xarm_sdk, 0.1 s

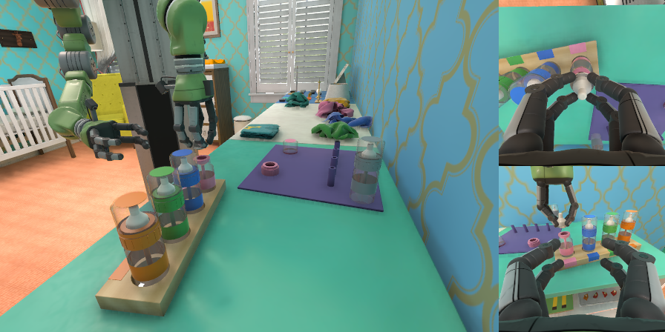R 449 82 148, 51 85 -14, 86 -51 0, 61, tips 19 -39 147, 18 38 146, -18 38 147, -18 -39 147. L 480 257 157, 0 0 -100, -91 41 0, 16, tips 19 15 147, 18 -17 147, -18 -13 147, -18 14 147. Base. Camera 1030 344 322, -91 5 -40, 7 100 -5
right.set_servo_cartesian([449.2, 81.5, 148.4, -178.6, -82.0, 57.8])
right.set_gripper_position(412)
right.move_thumb(19.0, -39.1, 146.5)
right.move_index(18.4, 38.1, 146.4)
right.move_middle(-18.4, 38.4, 146.7)
right.move_ring(-18.4, -38.7, 146.6)
left.set_servo_cartesian([480.4, 256.5, 156.6, 179.9, 0.2, -114.2])
left.set_gripper_position(109)
left.move_thumb(18.9, 15.0, 146.7)
left.move_index(18.4, -17.2, 146.8)
left.move_middle(-18.4, -13.1, 146.5)
left.move_ring(-18.4, 14.2, 146.5)
base.move(0.0, 0.0, 0.0)

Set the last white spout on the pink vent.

right.set_servo_cartesian([449.3, 81.5, 148.3, -178.3, -82.0, 57.6])
right.set_gripper_position(413)
right.move_thumb(19.0, -38.9, 146.5)
right.move_index(18.4, 38.8, 146.4)
right.move_middle(-18.4, 38.4, 146.8)
right.move_ring(-18.4, -39.6, 146.6)
left.set_servo_cartesian([482.5, 258.4, 149.9, 179.9, 0.2, -114.2])
left.set_gripper_position(8)
left.move_thumb(18.5, 12.1, 146.4)
left.move_index(18.4, -11.9, 145.0)
left.move_middle(-18.4, -9.6, 145.3)
left.move_ring(-18.4, 9.1, 145.4)
